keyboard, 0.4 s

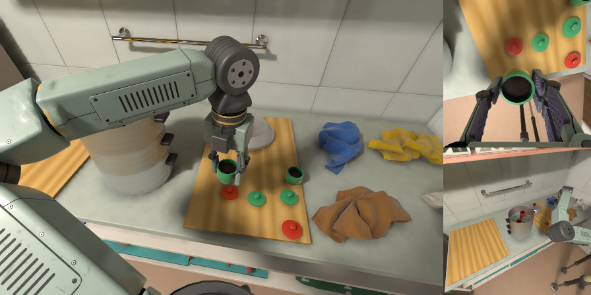R 14 376 320, 0 100 0, 92 0 -39, 49. Base. Camera 560, 0 69 72, 100 0 0

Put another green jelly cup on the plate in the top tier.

> a66 r58 w28 q16 x6
